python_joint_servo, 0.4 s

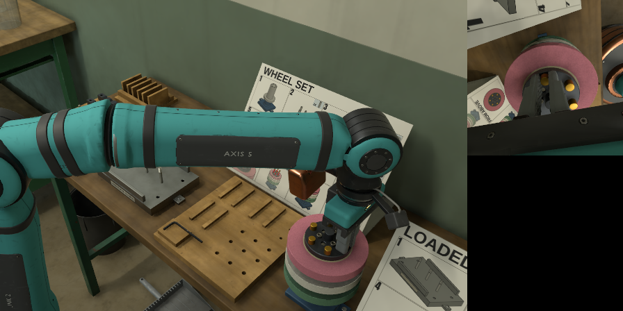R joints 61 3 92 0 85 -132, 367 -550 1009, 0 -1 -100, -95 32 0, 12. Base. Camera -211 -608 1644, 70 34 -62, 44 -90 0
arm.servo_j([1.063, 0.051, 1.597, -0.001, 1.483, -2.310])
arm.gripper.move(0.012)
base.move(0.000, 0.000, 0.000)

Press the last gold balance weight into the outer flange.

arm.servo_j([1.065, 0.049, 1.596, 0.000, 1.483, -2.311])
arm.gripper.move(0.027)
